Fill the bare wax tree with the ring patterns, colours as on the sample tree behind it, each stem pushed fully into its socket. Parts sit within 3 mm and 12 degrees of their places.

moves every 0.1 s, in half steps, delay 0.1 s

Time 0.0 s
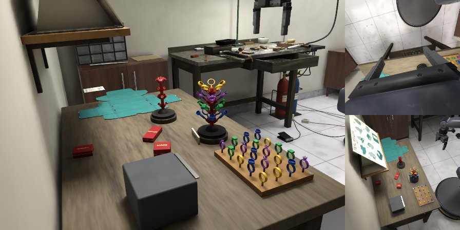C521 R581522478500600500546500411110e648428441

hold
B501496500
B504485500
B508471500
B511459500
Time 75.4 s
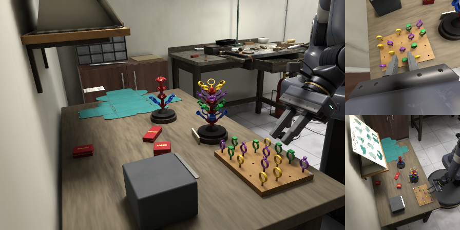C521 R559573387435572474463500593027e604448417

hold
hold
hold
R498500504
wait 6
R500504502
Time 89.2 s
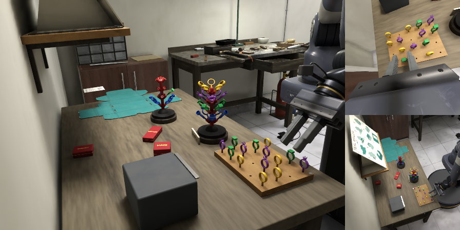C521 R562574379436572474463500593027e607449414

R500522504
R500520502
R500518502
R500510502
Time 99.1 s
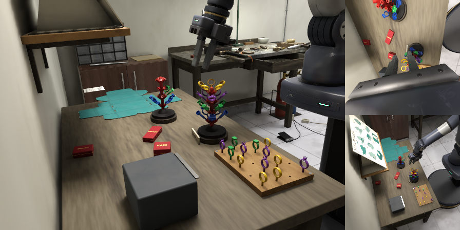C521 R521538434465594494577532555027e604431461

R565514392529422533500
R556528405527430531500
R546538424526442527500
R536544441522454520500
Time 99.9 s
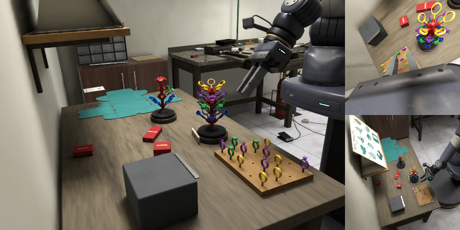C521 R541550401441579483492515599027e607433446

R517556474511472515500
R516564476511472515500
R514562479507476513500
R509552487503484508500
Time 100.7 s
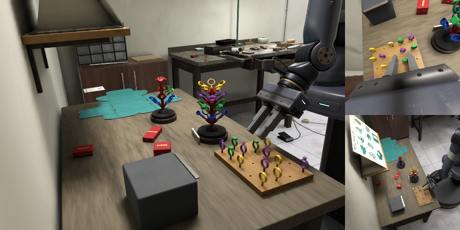C521 R547572393436572474463500593027e595447423

R500500502
hold
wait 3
R498500504
hold
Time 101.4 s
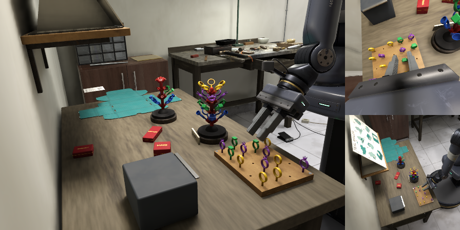C521 R547573393436572474463500593027e595448423

hold
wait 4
R502504502
R504512502
R504518500
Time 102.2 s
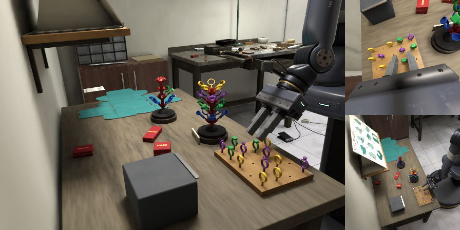C521 R547573393436572474463500593027e594448422

R502522500
R500520502
R500516502
R500510502
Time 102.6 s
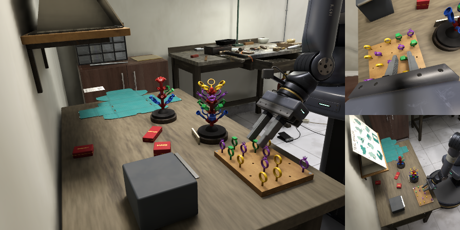C521 R547578393436572474463500593027e592452419

R500504502
hold
R500500502
R500500502500500500493
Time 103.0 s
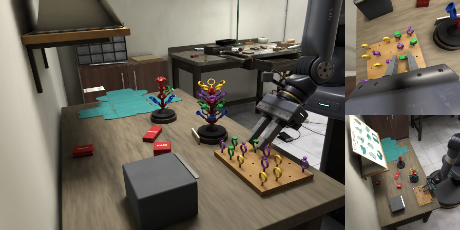C521 R547579393436572474463500593027e591453418

hold
hold
hold
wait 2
R500480502
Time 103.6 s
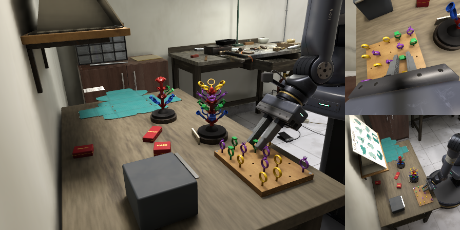C521 R547580393436572474463500593021e591453417

R500460502
R500440504496504498500
R497426508492512495500
R490422517481532486500
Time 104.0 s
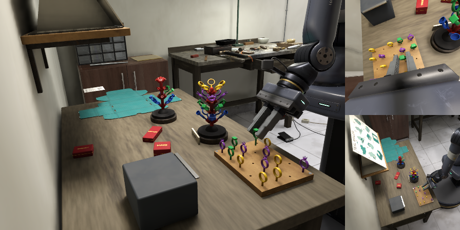C521 R547570393436572474465502594021e595447423

R484428524468552477500
R481438526462558476500
R481448528464558476500
R479454530464562476500
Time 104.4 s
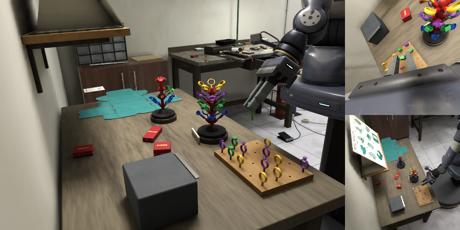C521 R543555398439577480503527596021e604436439

R477456532462566476500
R475458534460570476500
R474460538456576476500
R472464539454584473500
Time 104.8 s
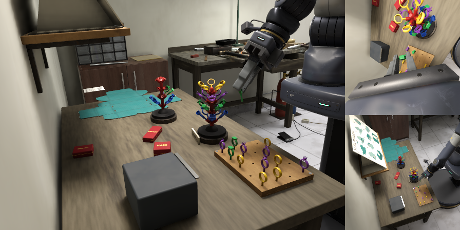C521 R538545405445583486553547570021e608432449

R468468539454588473500
R466472541456588476500
R466478543458590476500
R464484543460592476500
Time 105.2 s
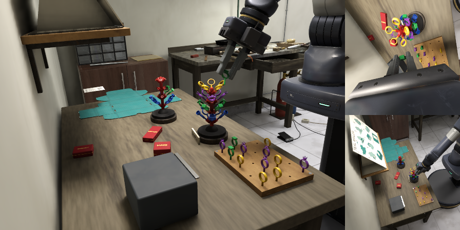C521 R531539413455589491589546504021e609430455

R462490540464590478500
R460496542466592479500
R460500542468594479500
R458504542472594481500
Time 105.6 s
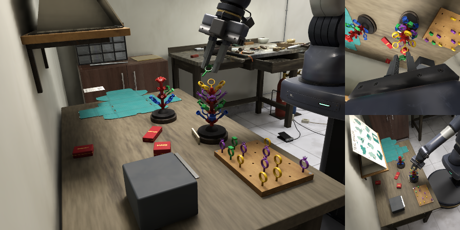C521 R522537422465594494572522434021e604431457

R458508542474594481500
R455514544476598482500
R453520546477598484500
R453524546481598484500
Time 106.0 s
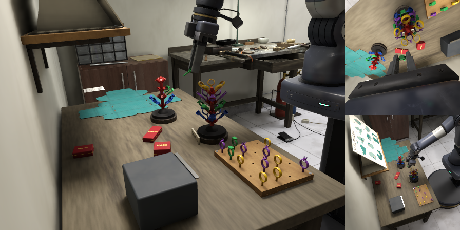C521 R512540431476597497511500401021e594435457

R453528546483600484500
R451532545485600484500
R453536546487598485500
R451542547491602485500
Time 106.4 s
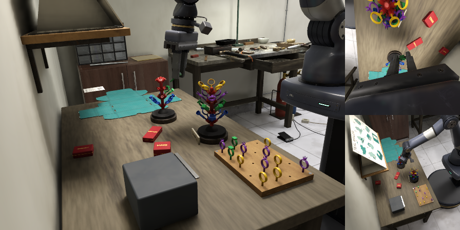C521 R501546441487599499440492421021e581442458

R453544548495598485500
R459542544497586490500
R468536537499568492500
R479530528501544494500
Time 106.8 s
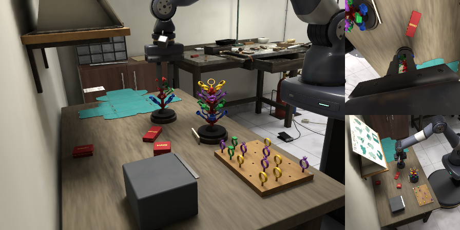C521 R492556450498600501403498477021e566452460

R488522521500524498500
R495512514500510500500
R499506508
hold
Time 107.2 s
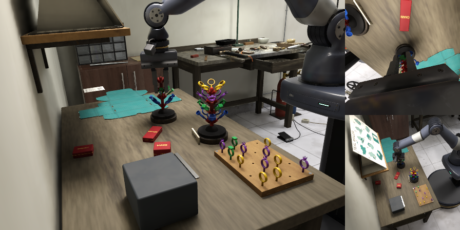C521 R489560454500600501400500494021e561457462

hold
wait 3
R504498498
R504498498500502500500
hold
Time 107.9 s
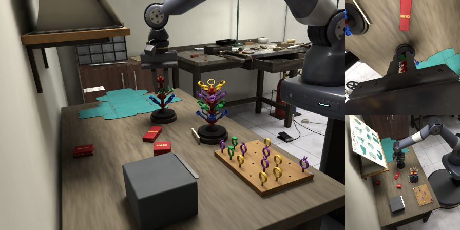C521 R489560454500600501400500493021e561457462

hold
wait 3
R502502504
R501506508
R501506508
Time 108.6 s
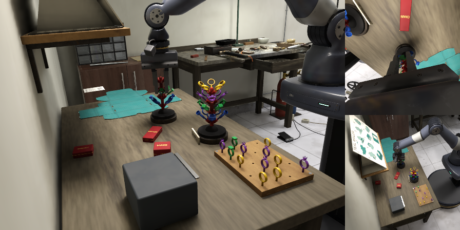C521 R489561454500600501400500494021e561457462

R501504506
R501504506
R501504506
hold
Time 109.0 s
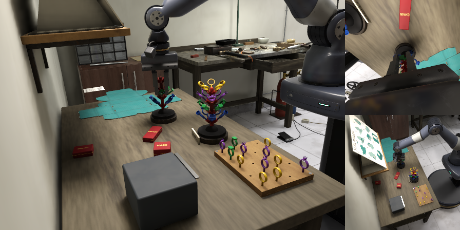C521 R489562456500600501400500494021e560458463

hold
hold
R502500504
R503504506
R503506508
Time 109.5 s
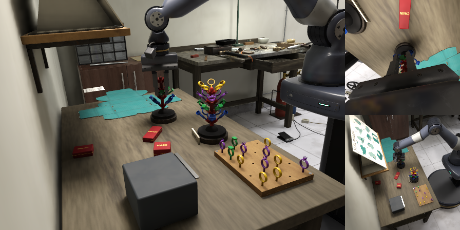C521 R489563456500600501400500494021e560458463

R501506508
hold
hold
hold
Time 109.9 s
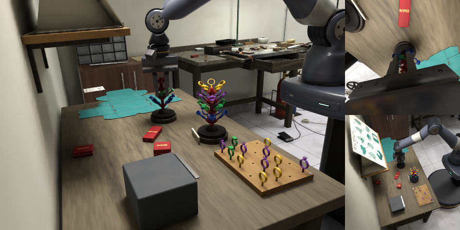C521 R489564458500600501400500494021e560459464

R502500502500500500506
hold
hold
hold
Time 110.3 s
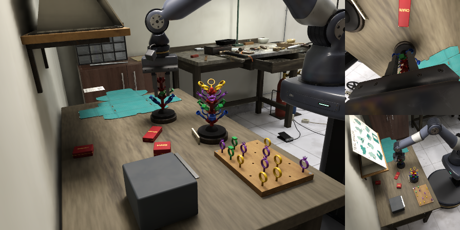C521 R489564458500600501400500494027e560459464

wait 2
R501480494
R503464486500498502500
R511454475500488504500
R519450466502472504500
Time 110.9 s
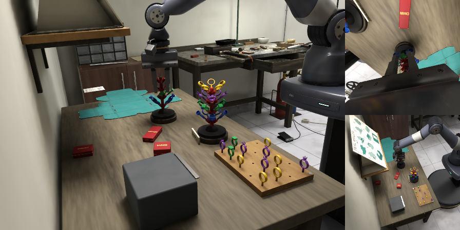C521 R490559456499600501400499492027e561457463

R535448453501444508500
R550448439503416512500
R561452434506402517500
R561458434510398517500
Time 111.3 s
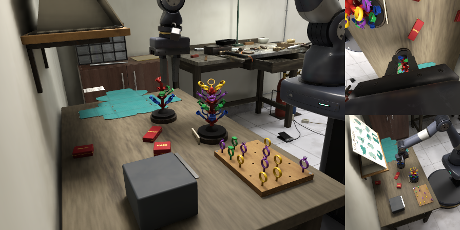C521 R498548444491600501416493447027e572447459

R559462435514394517500
R556468439517394516500
R554474441521396516500
R550478445522398518500
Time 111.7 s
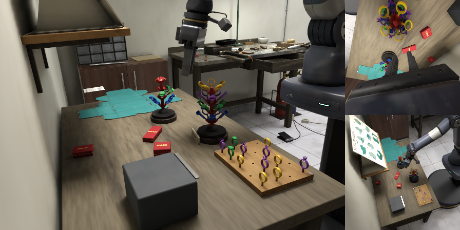C521 R510541431478597500479495402027e588438456

R549484447526398519500
R545490450530400519500
R541496452532402519500
R539500456534402519500
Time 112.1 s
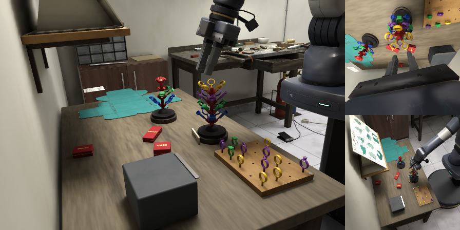C521 R521538419464593497553518417027e600433454

R536506459538404520500
R534512461542404520500
R528516465544406520500
R525522468546406523500
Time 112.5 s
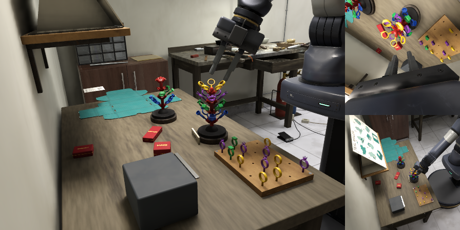C521 R528540410453588494587545481027e605432452

R523530470548408523500
R519534474548412523500
R514540477552412525500
R512542481550416525500
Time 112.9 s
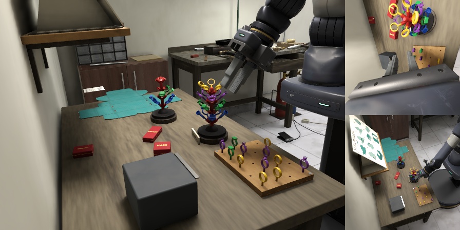C521 R533547403444582490565552556027e605433448

R510544485548420523500
R507542487544428522500
R505542490542434522500
R503546492540436522500
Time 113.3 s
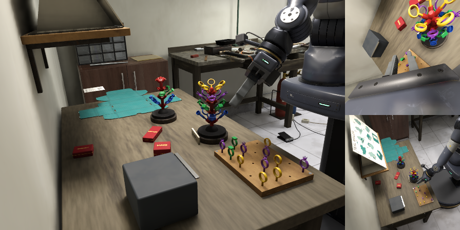C521 R535556400438576483512531594027e600437440

R501550494538438522500
R501552494532446519500
R500546496523462514500
R500536498511480507500
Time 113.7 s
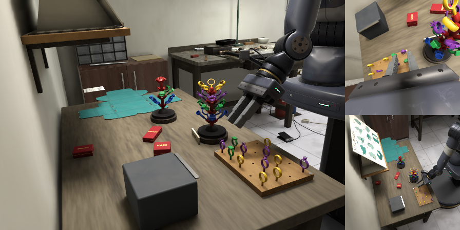C521 R535568398436573475469504595027e592444432

R500524500504492502500
R500512502
R500504502500500500500
hold
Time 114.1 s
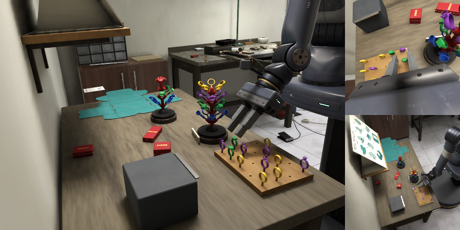C521 R535573398436572474463500593027e587448428

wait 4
R500500504
hold
hold
hold
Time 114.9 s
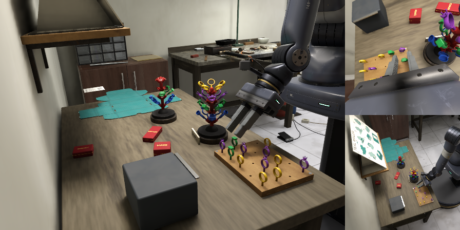C521 R535573399436572474463500593027e587448428

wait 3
R502504500
R502512500
R502520500
R500522502
R500522502
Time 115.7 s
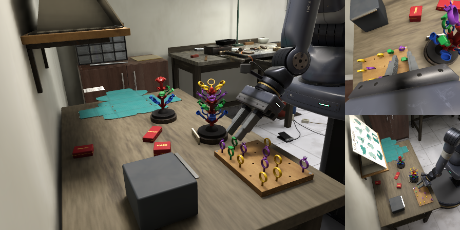C521 R535575398436572474463500593027e586450426

R500516502
R500510502
R502504502
hold
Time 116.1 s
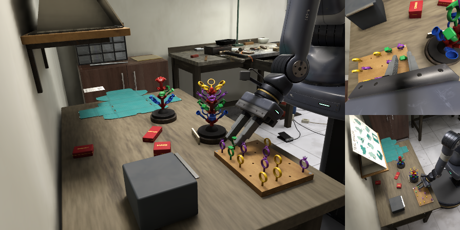C521 R535579398436572474463500593027e583454424

R502500502
R500500502500500500493
hold
hold
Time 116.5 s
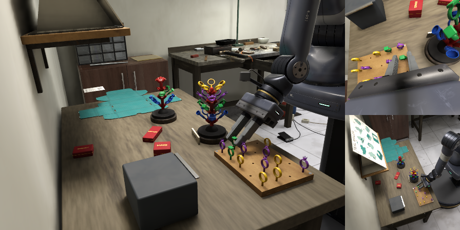C521 R535580398436572474463500593023e583454424

hold
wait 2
R502480502
R500456502
R498428500500502500500
